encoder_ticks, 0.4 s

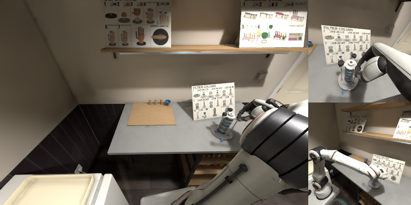R joints 73 10 96 33 68 -72, 408 -480 1108, 33 26 -91, 80 -58 12, 9, tips 22 46 176, 22 88 177, 9 64 89, -15 61 80, -31 59 72. Torso joints 469. Base. Camera 27 139 1553, 81 -14 -57, -17 -99 0
2880,2163,3146,2426,2826,1230,9,22,46,176,22,88,177,9,64,89,-15,61,80,-31,59,72,469,0,0,2048

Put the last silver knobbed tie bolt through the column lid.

2811,2018,3312,2410,2492,1640,0,22,54,175,22,82,176,9,64,89,-15,61,79,-30,59,72,469,0,0,2048
